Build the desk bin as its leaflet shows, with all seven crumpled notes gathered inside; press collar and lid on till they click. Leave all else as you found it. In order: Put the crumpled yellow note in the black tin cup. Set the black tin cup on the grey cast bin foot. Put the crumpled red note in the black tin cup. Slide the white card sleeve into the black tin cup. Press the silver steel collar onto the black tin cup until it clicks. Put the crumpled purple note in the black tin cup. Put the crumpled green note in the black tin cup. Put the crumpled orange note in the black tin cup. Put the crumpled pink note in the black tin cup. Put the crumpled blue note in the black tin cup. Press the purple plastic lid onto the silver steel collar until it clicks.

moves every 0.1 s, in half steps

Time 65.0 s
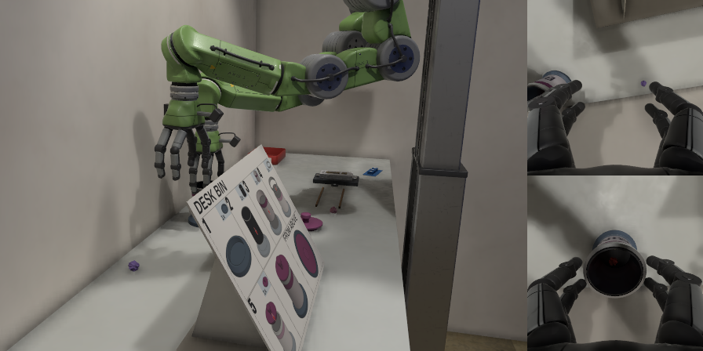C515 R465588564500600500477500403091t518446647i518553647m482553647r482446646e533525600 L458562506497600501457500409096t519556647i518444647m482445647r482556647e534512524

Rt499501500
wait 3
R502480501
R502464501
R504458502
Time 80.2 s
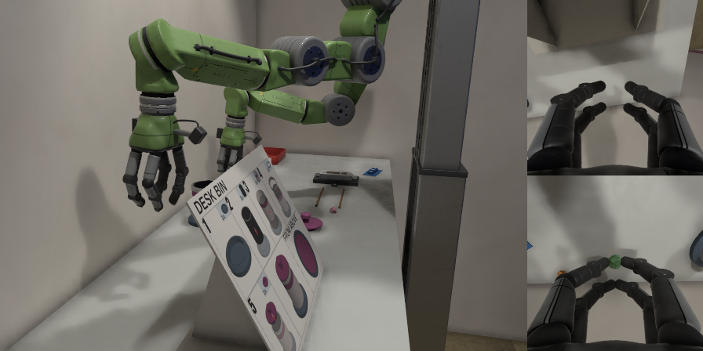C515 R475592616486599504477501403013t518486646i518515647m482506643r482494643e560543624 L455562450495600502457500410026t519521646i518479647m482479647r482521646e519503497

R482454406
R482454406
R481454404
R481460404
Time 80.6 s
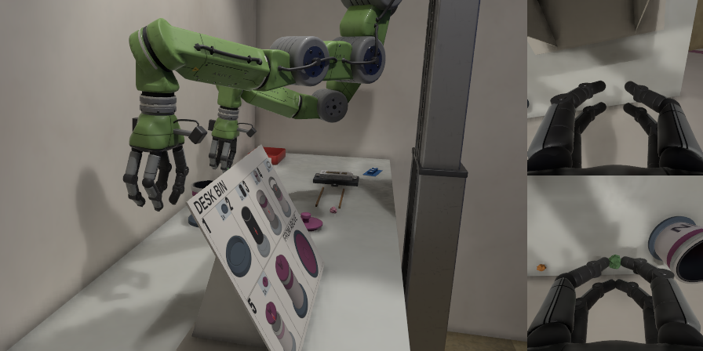C515 R470583596486599504477501403013t518486646i518515647m482506643r482494643e552539617 L455562450495600502457500410026t519521646i518479647m482479647r482521646e519503497

R482466402
R480472399
R480482399
R483494404
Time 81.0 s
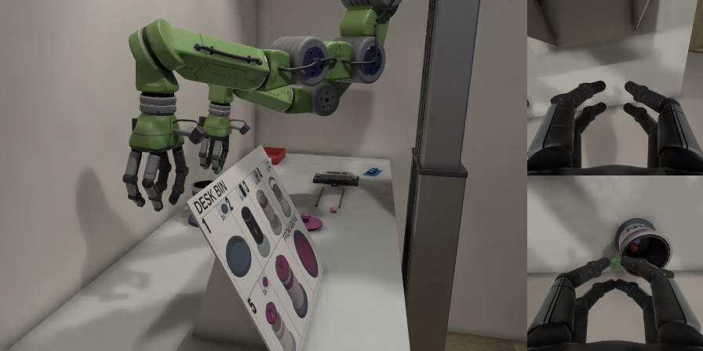C515 R466579575487599505476501403013t518486646i518515647m482506643r482494643e543533608 L455562450495600502457500410026t519521646i518479647m482479647r482521646e519503497

R487510421
R490524444497498501500
R495534470
R500536489t500507497i500488495m500495498r500505498
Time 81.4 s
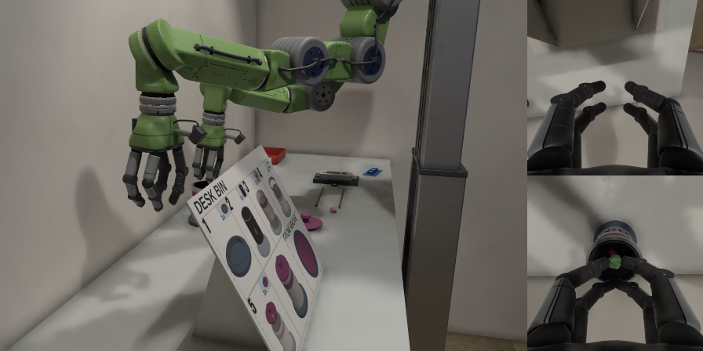C515 R464583564487599504477501403013t518486646i518515647m482506643r482494643e539529601 L455562450495600502457500410026t519521646i518479647m482479647r482521646e519503497

R504524502497500501500t500502499i500496498m500498499r500502499
Rt500499500i500501500m500501500r500499500
Rt500499500
R501500503t500498500i500502500m500502500r500498500
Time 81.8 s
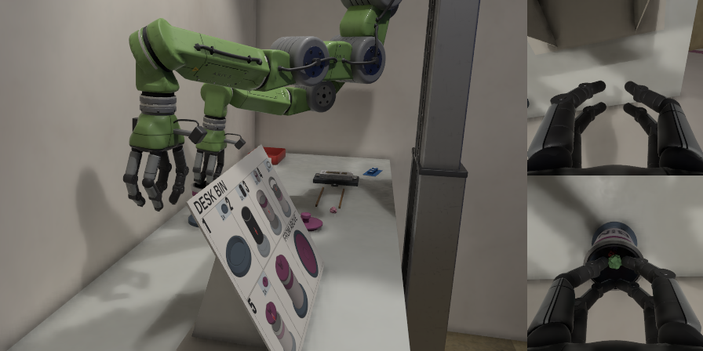C515 R464586564487599503477500403017t518484646i518517647m482507643r482493643e539529601 L455562450495600502457500410026t519521646i518479647m482479647r482521646e519503497

Rt500498500i500502500m500503500r500497500
Rt500498500i500503500
Ri500502500m500506501r500494501
Ri500501500m500507502r500493502
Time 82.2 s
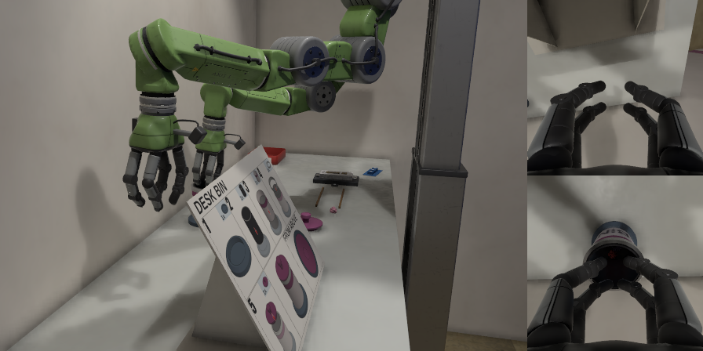C515 R464586564487599503477500403022t518481646i518520647m482512644r482488644e539529601 L455562450495600502457500410026t519521646i518479647m482479647r482521646e519503497

Rt500499500m500507502r500493502
Rm500505502r500495502
Rm500504501r500497501
Rr500498501
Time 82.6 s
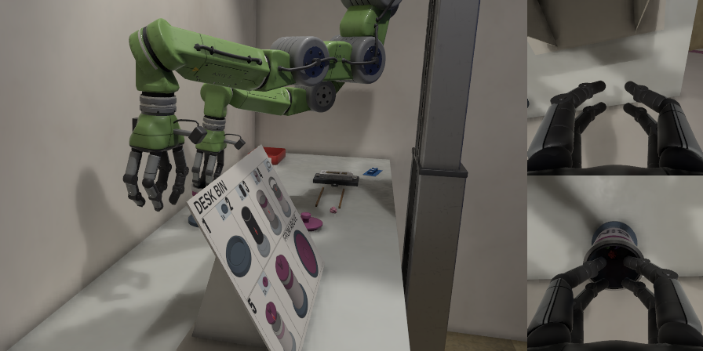C515 R464586564487599503477500403023t518481646i518520647m482518646r482482646e539529601 L455562450495600502457500410026t519521646i518479647m482479647r482521646e519503497

hold
hold
R504474506t500495500i500505500m500505500r500494500
R505450515
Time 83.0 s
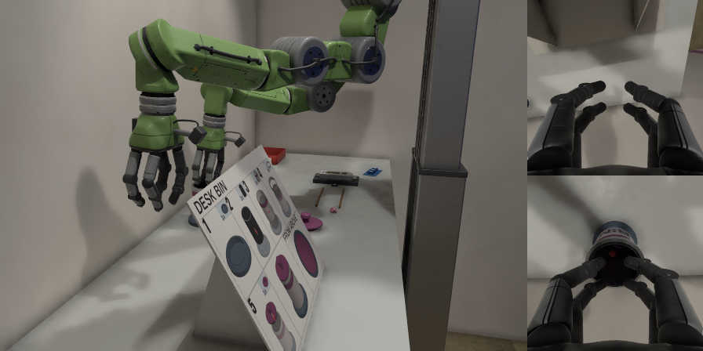C515 R464583565486599503477500403028t518478646i518522647m482521646r482479646e539529601 L455562450495600502457500410026t519521646i518479647m482479647r482521646e519503497

R507446546
R511460578
R513486600
R514508609
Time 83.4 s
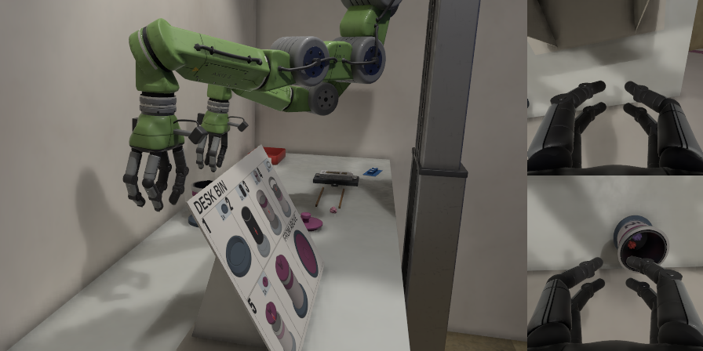C515 R466577581486599503477499403033t518476646i518525647m482524646r482476646e543532608 L455562450495600502457500410026t519521646i518479647m482479647r482521646e519503497

R515526612
R515532607
R514534605
R514532605
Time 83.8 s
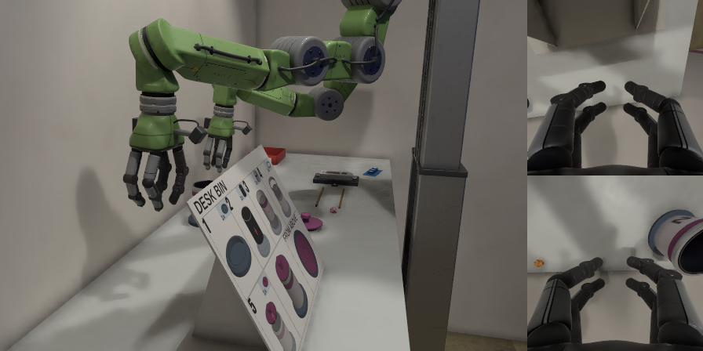C515 R468584602487599502477499403033t518476646i518525647m482524646r482476646e549538618 L455562450495600502457500410026t519521646i518479647m482479647r482521646e519503497

R514532605
R515534607
R515534607
R515534607
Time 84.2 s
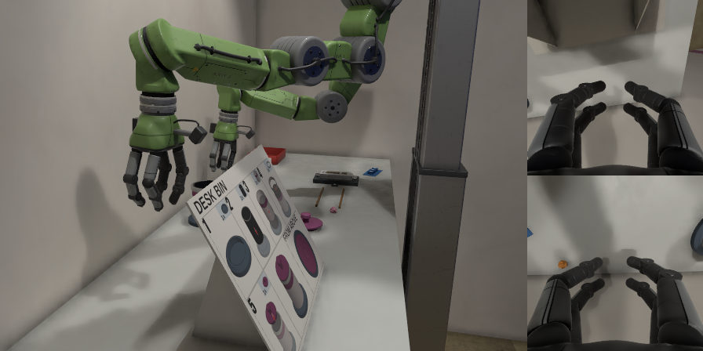C515 R470591624487599502477499403033t518476646i518525647m482524646r482475646e554540625 L455562450495600502457500410026t519521646i518479647m482479647r482521646e519503497

R514534605
R514534605
R513530600
R514528594
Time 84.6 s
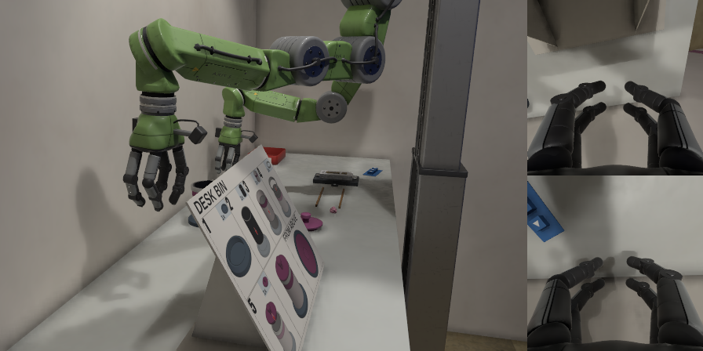C515 R472597643487599502477499403033t518476646i518525647m482524646r482475646e557541631 L455562450495600502457500410026t519521646i518479647m482479647r482521646e519503497

R510522575
R507516552
R504506528
hold
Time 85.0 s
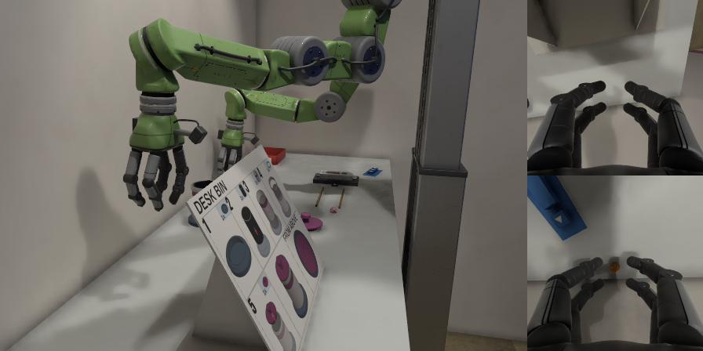C515 R473601655487599503477499403033t518476646i518525647m482524646r482475646e556541634 L455562450495600502457500410026t519521646i518479647m482479647r482521646e519503497

R504498502
hold
hold
R502500501
R502512501
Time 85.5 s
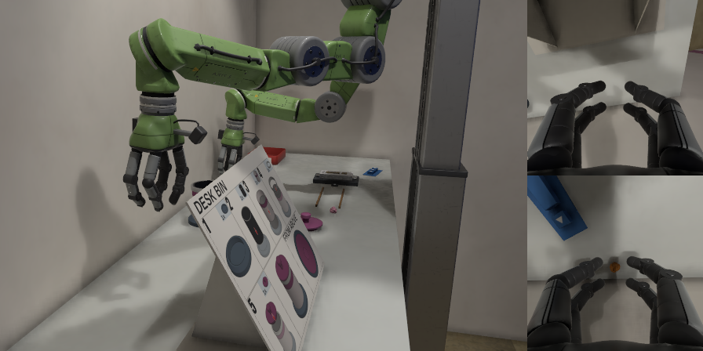C515 R473601655487599503477500403033t518476646i518525647m482524646r482475646e557541634 L455562450495600502457500410026t519521646i518479647m482479647r482521646e519503497

R504530502
R506542502
R504542502
R504532502
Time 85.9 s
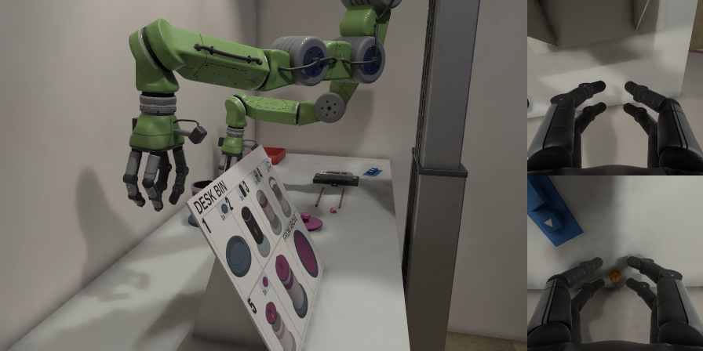C515 R473608655487599503477500403033t518476646i518525647m482524646r482475646e557542634 L455562450495600502457500410026t519521646i518479647m482479647r482521646e519503497

R504516502
hold
hold
Rt500505500i500495500m500495500r500505500
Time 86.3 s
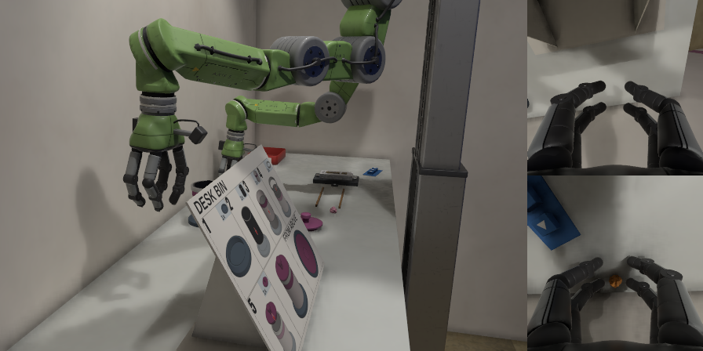C515 R474610655487599503477500403032t518476646i518525647m482524646r482476646e557542634 L455562450495600502457500410026t519521646i518479647m482479647r482521646e519503497

Rt500510500i500489500m500490500r500511500
Rt500511500i500488500m500489500r500512500
Rt500501499i500497499m500498499r500502499
Rt500504498i500493497m500493497r500507497
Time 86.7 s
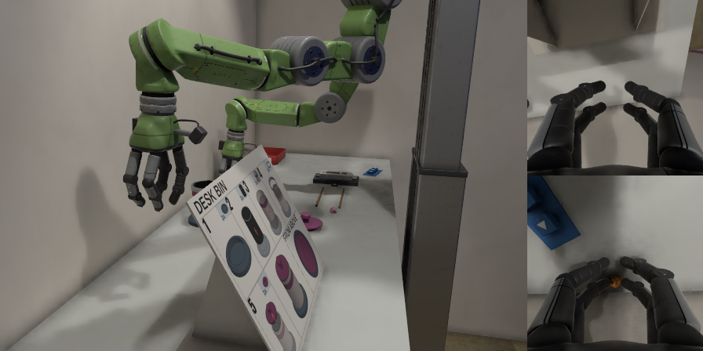C515 R474610655487599503477500403014t518484646i518515646m482516646r482484646e557542634 L455562450495600502457500410026t519521646i518479647m482479647r482521646e519503497

Rt500504498i500494497m500492497r500508497
Rr500507498
Rt500502500
Ri500499500m500494498
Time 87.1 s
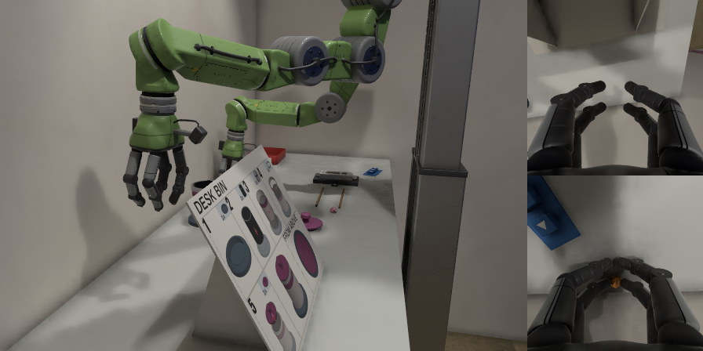C515 R474610655487599503477500403004t518489644i518509644m482515645r482485646e557542634 L455562450495600502457500410026t519521646i518479647m482479647r482521646e519503497

hold
hold
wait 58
R502476496
R500454485
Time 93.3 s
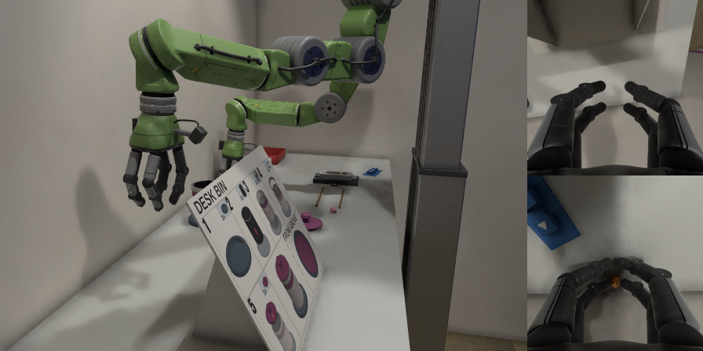C515 R474609654487599503477500403004t518489645i518509644m482513645r482487645e557542634 L455562450495600502457500410026t519521646i518479647m482479647r482521646e519503497

R497446455t500502500i500498500m500494499r500506498
R495450427t500503499i500497499m500495499r500505498
R494452409t500498502i500504503m500504503r500496503
R492452404t500497501i500503502m500504502r500496502
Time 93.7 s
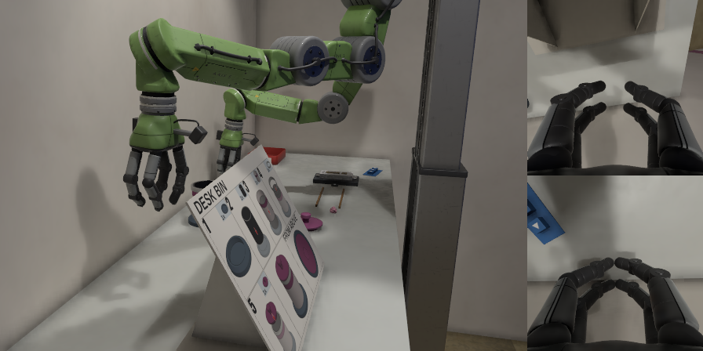C515 R473599644486599503477500403000t518491644i518507643m482507644r482492643e558542630 L455562450495600502457500410026t519521646i518479647m482479647r482521646e519503497

R492456402t500502500i500497500m500497500r500503500
R492456402t500499500i500501500m500501500r500499500
R492456402t500503499i500496498m500495498r500504498
R490456401t500499502i500503502m500503502r500498502
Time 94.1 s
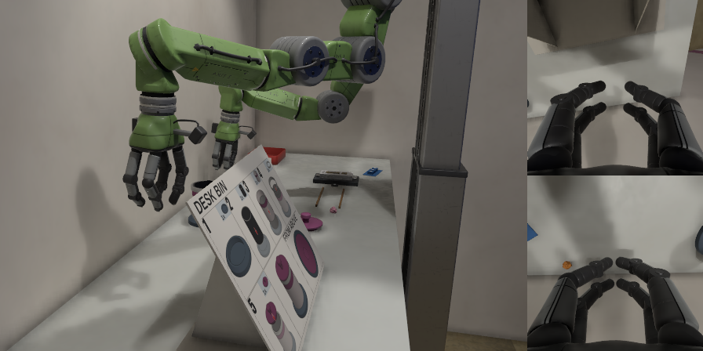C515 R471590623486599504477500403003t518490645i518509645m482509645r482491645e555540625 L455562450495600502457500410026t519521646i518479647m482479647r482521646e519503497

R490460401t500501500i500498500m500498500r500502500
R491462399t500505498i500492497m500492497r500508497
R492468397t500499500i500502501m500502501r500498501
R492474397
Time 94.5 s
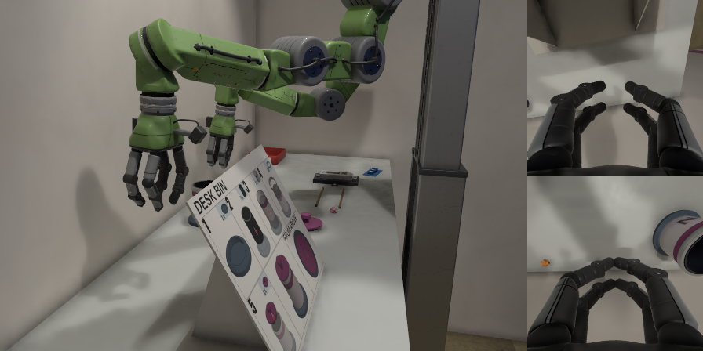C515 R468581600486599504477501403000t518492645i518506645m482507645r482493645e550537617 L455562450495600502457500410026t519521646i518479647m482479647r482521646e519503497

R493480396
R493486396
R493492396
R493500400
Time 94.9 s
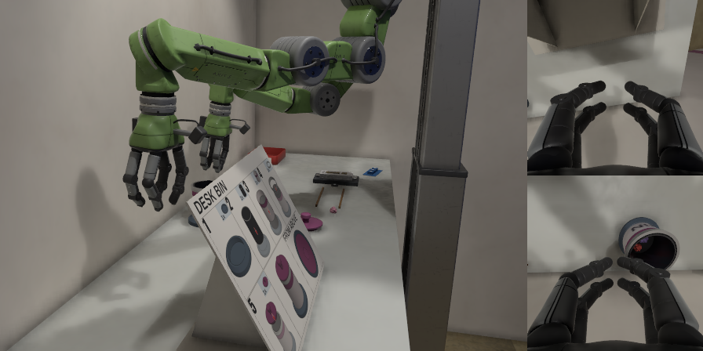C515 R467579580487599504477501403005t518489646i518511647m482511647r482489647e543532608 L455562450495600502457500410026t519521646i518479647m482479647r482521646e519503497

R494514418
R495526442
R499534471
R502534490t500497500i500503500m500503500r500497500
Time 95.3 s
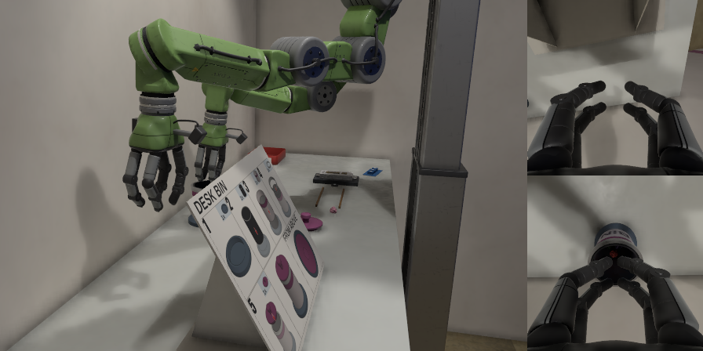C515 R465583564487599504477501403005t518489646i518511647m482511647r482489647e540529601 L455562450495600502457500410026t519521646i518479647m482479647r482521646e519503497

R504522502t500491500i500509500m500509500r500491500
R503508503
hold
Ri500503500m500503500
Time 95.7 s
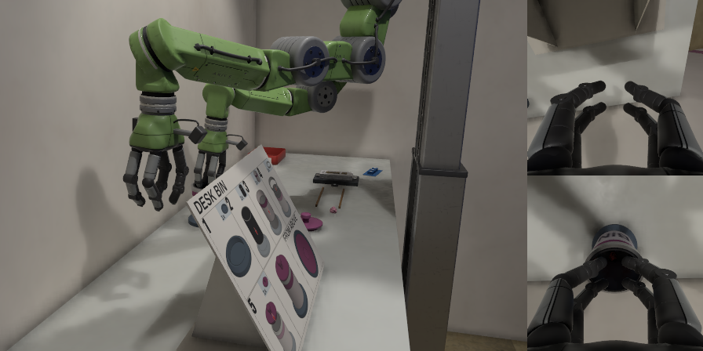C515 R465587564487599503477500403021t518481646i518518646m482519647r482481647e540530601 L455562450495600502457500410026t519521646i518479647m482479647r482521646e519503497

Ri500503500
hold
hold
Ri500503501
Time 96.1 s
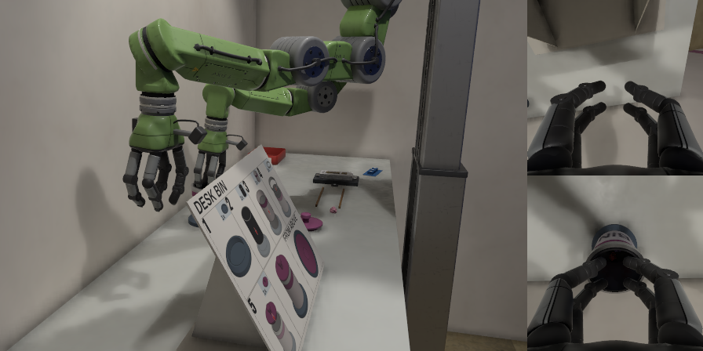C515 R465587564487599503477500403023t518480646i518519646m482520647r482480647e540530601 L455562450495600502457500410026t519521646i518479647m482479647r482521646e519503497

hold
hold
R503498503
hold
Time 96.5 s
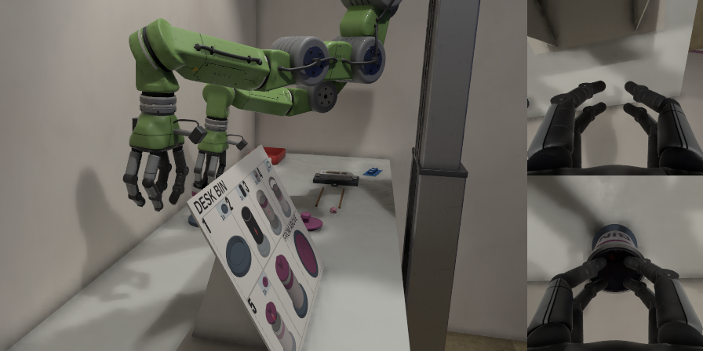C515 R465587564487599503477500403024t518480646i518521647m482520647r482480647e540530601 L455562450495600502457500410026t519521646i518479647m482479647r482521646e519503497

hold
hold
R504474506t500495500i500506500m500504500r500495500
R505452515i500507500
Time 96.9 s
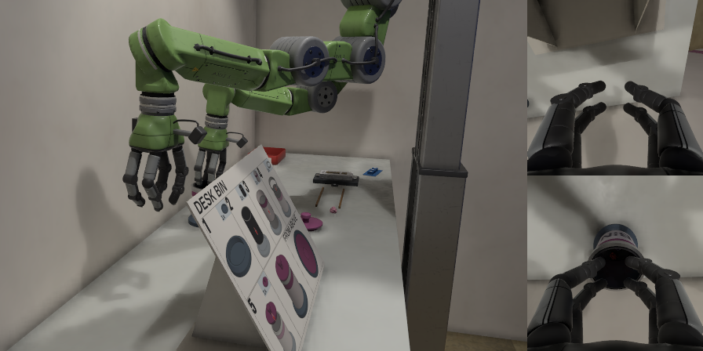C515 R465583565486599503477500403030t518478646i518524647m482522647r482478647e541530602 L455562450495600502457500410026t519521646i518479647m482479647r482521646e519503497

R505446545i500504500
R509460579i500500499m500502500
R513484600i500498500e521526545
R512508609e526530547
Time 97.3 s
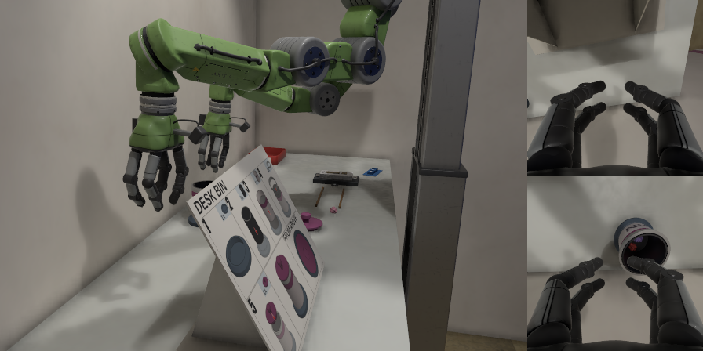C515 R467578580486599502477499403033t518475646i518525647m482524647r482475647e544533608 L455562450495600502457500410026t519521646i518479647m482479647r482521646e519504497

R511524610e528528548
R511530610e529522544
R513534607e530520542
R513534607e527516539
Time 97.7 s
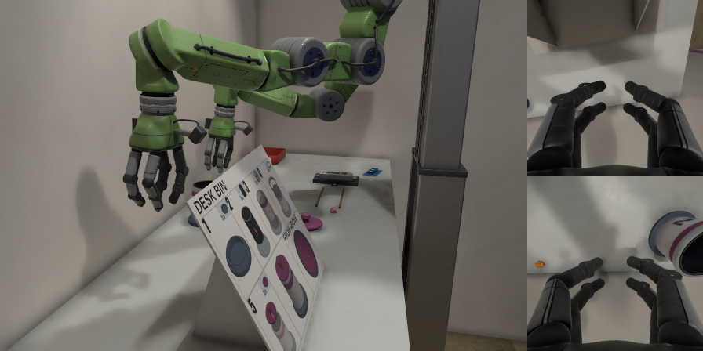C515 R469584603487599502477499403033t518475646i518525647m482525647r482475647e550538618 L455562450495600502457500410026t519521646i518479647m482479647r482521646e519504497

R513532607e526514537
R513532607e523512533
R511532606e520510530
R513532607e515508528
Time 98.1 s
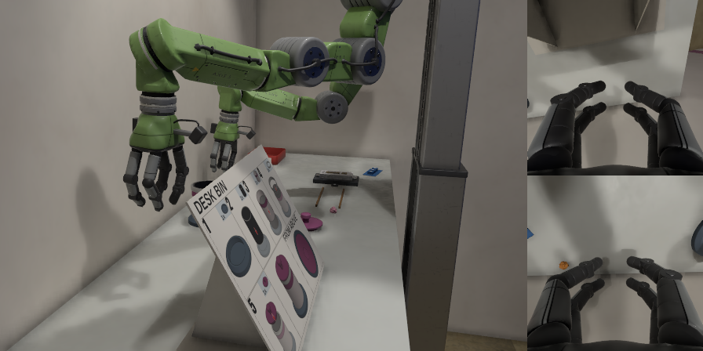C515 R470591625487599502477499403033t518475646i518525647m482525647r482475647e555541625 L455562450495600502457500410026t519521646i518479647m482479647r482521646e519504497

R513532607e511506526
R514534605e507504526
R512532602e503502525
R509528594
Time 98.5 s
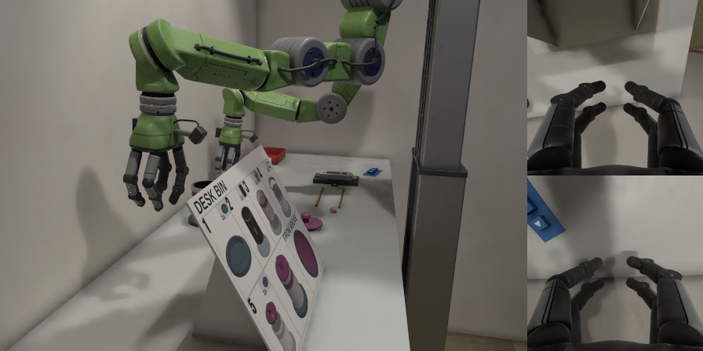C515 R472597643487599502477499403033t518475646i518525647m482525647r482475647e557542631 L455562450495600502457500410026t519521646i518479647m482479647r482521646e519504497

R509522575
R507516552
R506506528
R503500510
